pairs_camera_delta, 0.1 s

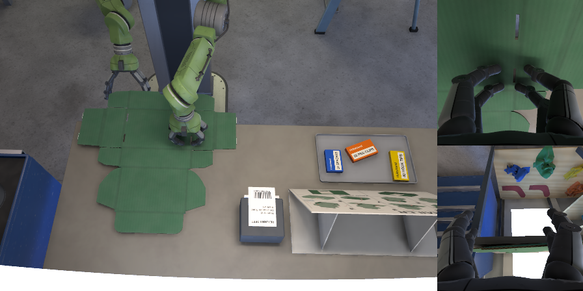R -323 -182 1318, -1 88 47, 100 2 -2, 126, tips 18 -72 147, 18 72 146, -18 71 147, -18 -71 146. L -99 -23 1204, 1 45 89, 100 2 -2, 37, tips 19 30 144, 18 -23 142, -18 -18 142, -18 17 142. Base. Camera 1898, 0 -45 -89

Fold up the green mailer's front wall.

R: position x=+0 y=-8 z=-23 rotation rx=+3.0 ry=+0.1 rz=-0.1 thumb thumb_x=+0 thumb_y=+0 thumb_z=+0 index index_x=+0 index_y=+0 index_z=+0 middle middle_x=+0 middle_y=+1 middle_z=+0 ring ring_x=+0 ring_y=+1 ring_z=+0 | L: position x=+1 y=+2 z=+11 rotation rx=+0.2 ry=+0.1 rz=+0.0 grip=+4 thumb thumb_x=+0 thumb_y=+2 thumb_z=+1 index index_x=+0 index_y=-6 index_z=+3 middle middle_x=+0 middle_y=-11 middle_z=+3 ring ring_x=+0 ring_y=+12 ring_z=+3 | base forward=+0 left=+0 turn_left=+0.0
